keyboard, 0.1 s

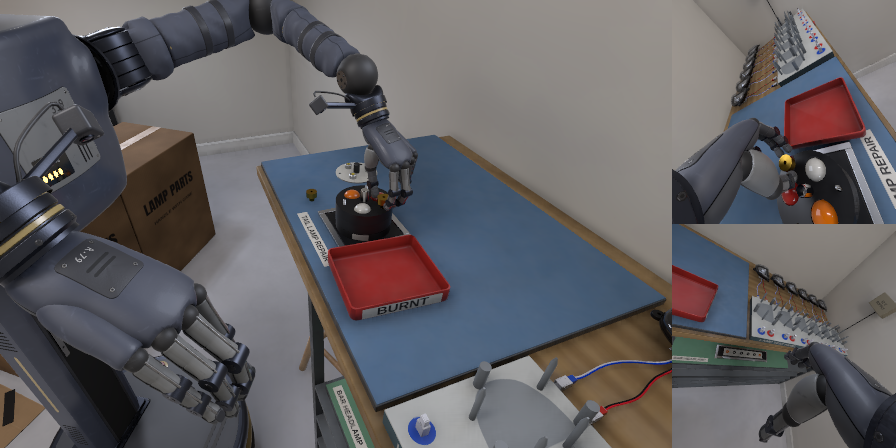R -132 289 195, 0 100 0, 98 0 -18, 96, tips 15 -12 123, 21 106 124, 4 106 125, -13 107 122, -28 104 102. L 92 391 620, 0 100 0, -63 0 78, 27, tips 14 -26 124, 24 -68 126, 6 -68 125, -10 -41 65, -22 -39 59. Base. Camera 497, 1 59 81, 100 -1 0

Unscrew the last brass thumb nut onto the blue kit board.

L> e8
